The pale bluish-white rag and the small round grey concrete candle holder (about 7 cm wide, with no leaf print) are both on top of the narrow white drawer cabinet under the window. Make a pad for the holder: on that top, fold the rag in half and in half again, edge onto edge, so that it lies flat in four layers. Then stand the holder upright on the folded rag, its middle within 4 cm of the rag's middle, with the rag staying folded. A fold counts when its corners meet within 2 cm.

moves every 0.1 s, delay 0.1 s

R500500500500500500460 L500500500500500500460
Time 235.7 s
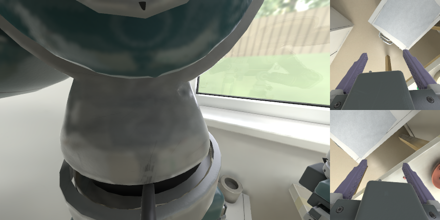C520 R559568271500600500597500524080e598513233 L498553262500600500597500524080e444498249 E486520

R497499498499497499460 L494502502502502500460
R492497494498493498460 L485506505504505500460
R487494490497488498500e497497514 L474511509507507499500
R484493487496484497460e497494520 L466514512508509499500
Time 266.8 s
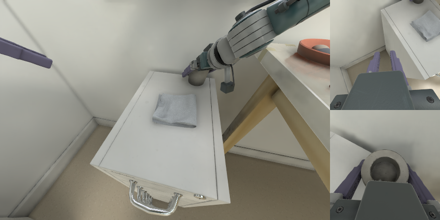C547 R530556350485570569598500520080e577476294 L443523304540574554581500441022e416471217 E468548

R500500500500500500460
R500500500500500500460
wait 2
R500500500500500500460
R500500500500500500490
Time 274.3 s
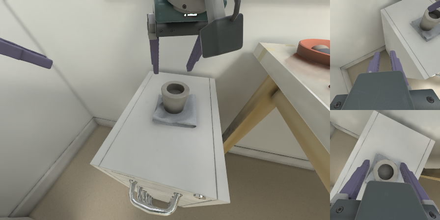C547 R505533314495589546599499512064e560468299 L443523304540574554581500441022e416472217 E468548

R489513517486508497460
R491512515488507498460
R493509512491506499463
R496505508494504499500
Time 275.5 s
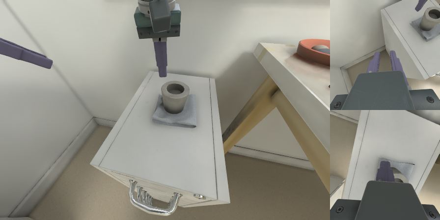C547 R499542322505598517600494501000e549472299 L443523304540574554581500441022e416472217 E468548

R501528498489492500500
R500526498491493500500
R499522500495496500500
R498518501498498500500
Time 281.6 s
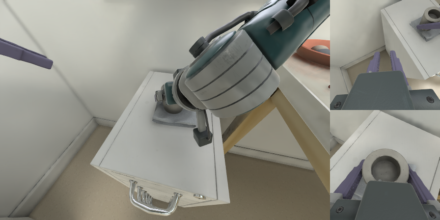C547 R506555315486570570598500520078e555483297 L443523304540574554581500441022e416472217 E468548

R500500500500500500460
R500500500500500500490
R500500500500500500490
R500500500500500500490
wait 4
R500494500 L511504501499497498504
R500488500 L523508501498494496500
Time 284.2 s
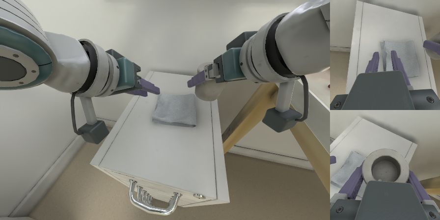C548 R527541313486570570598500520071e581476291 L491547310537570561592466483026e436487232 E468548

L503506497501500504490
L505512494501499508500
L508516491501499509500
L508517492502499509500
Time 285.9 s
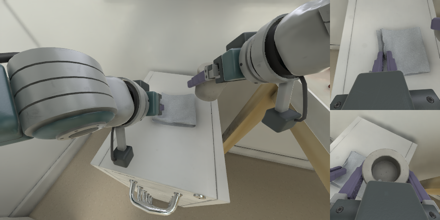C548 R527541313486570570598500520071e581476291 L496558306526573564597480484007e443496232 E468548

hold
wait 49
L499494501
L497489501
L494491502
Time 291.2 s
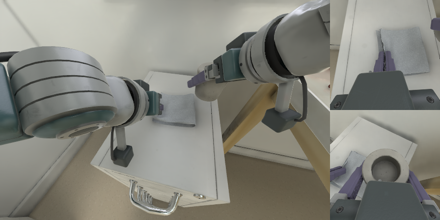C548 R527541313486570570598500520071e581476291 L496557306526573563597480484003e443496232 E468548

L492497502
L494504502
L497508501
L501506500
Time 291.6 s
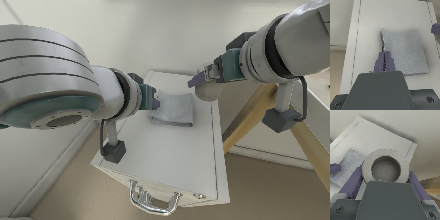C548 R527541313486570570598500520071e582476291 L494555307526573563597480484003e441494232 E468548

L501502500
hold
hold
L501500500500497500500
L503500499500495500500
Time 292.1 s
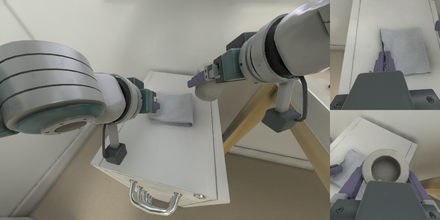C548 R527541313486570570598500520071e581476291 L494557307526573563597480484003e441495231 E468548

L504500499500495500500
L503500499500496500520
hold
hold
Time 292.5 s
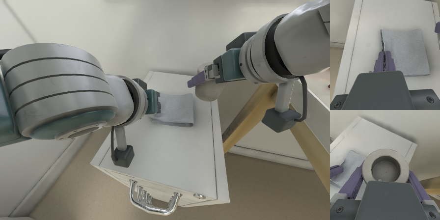C548 R527541313486570570598500520071e581476291 L495557306522573565597480490003e443497231 E468548

hold
hold
hold
hold
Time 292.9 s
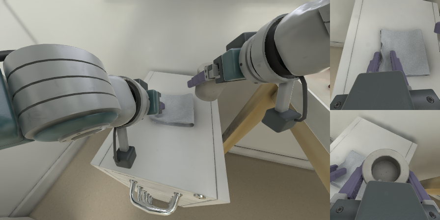C548 R527541313486570570598500520071e581476291 L495557306521573565597480491023e443498231 E468548

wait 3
L500498501
L499491501
L497483502500501499500e490487503
L493479504500503497500
L492480506500505497500
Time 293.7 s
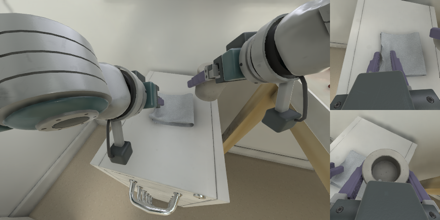C548 R527541313486570570598500520071e581476291 L494552307523573565597479490023e441495231 E468548

L494487504
L498494502500502499500
hold
hold
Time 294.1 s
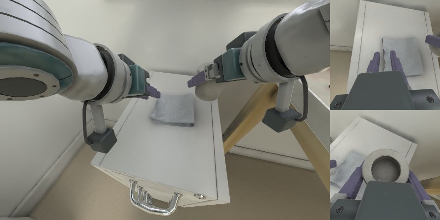C548 R527541313486570570598500520071e582476291 L492548308527572564596476486023e437490232 E468548

R489502500 L489495500500503502500
R478504499 L477488499501507504500
R468506499 L463481498502512506500
R467506498 L456478496503514507500
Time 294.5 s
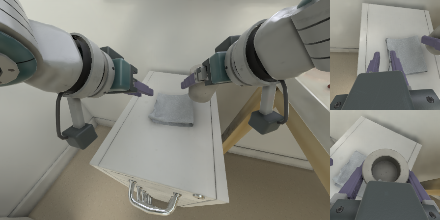C548 R521543313486570570598500520071e576477293 L486545307529572563596480479023e434487231 E468548

R468508498 L453476496503515508500
R471509498e467507505 L453477496503516508500
R479513499 L455477497503515508500
R488516500 L457477498503514508500
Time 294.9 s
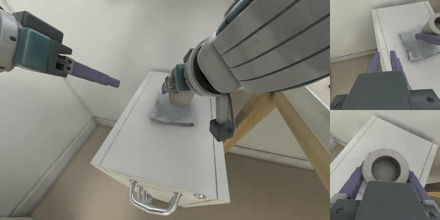C548 R510546312486570570598500520071e562482297 L469536306534573559591490461023e423473226 E468548

R496516500 L468482497502512506500
R499513500 L478487498501509504500
R501510500 L489494499501505502500
R500508500
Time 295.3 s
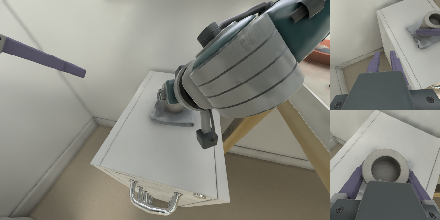C548 R506553312486570570598500520071e558485296 L454528305537574556584500446023e418469220 E468548

R501505500
R500501500
hold
hold
R500500500500500500510
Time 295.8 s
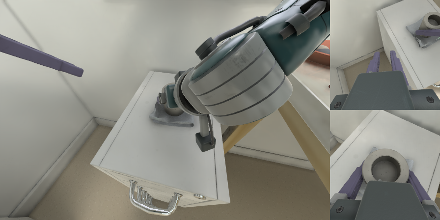C547 R506555312486570570598500520071e557487295 L454528305537574556583500445023e418469219 E468548

hold
hold
hold
hold
hold
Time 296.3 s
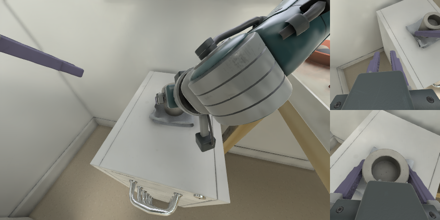C547 R506555312486570570598500520080e557487295 L454528305537574556583500445023e418469219 E468548

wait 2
R502491495
R503480490499500500500
R502470488497500499500
R502464489495500499500e504480506
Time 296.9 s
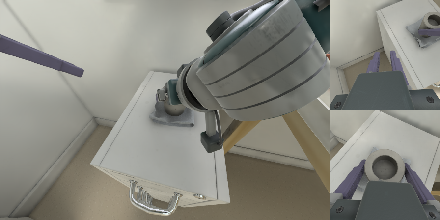C548 R507550310486571569598500520080e558486296 L454528305537574556583500445023e418469219 E468548

R501459492492500498500e505472507
R501459494490500498500e508469506
R501465496491500498500
R501475497493500498500
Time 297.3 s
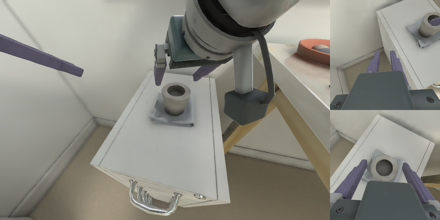C547 R508535307487578562598500520080e561475298 L454528305537574556583500445023e418469219 E468548

R500487498
R499495500
hold
R500500500
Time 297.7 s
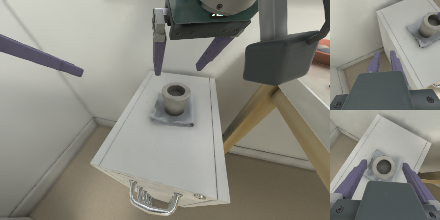C547 R508528306488582557598500520080e563470299 L454528305537574556583500445023e418469219 E468548

hold
hold
hold
hold
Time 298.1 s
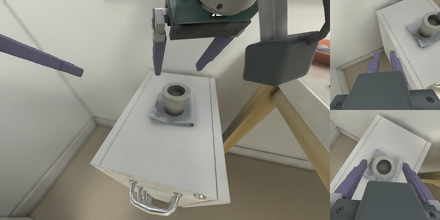C547 R508528306488582557598500520080e563470299 L454528305537574556583500445023e418469219 E468548

hold
hold
hold
hold
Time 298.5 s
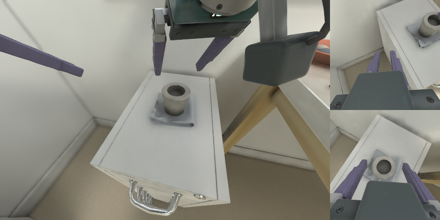C547 R508528306488582557598500520080e563470299 L454528305537574556583500445023e418469219 E468548

done
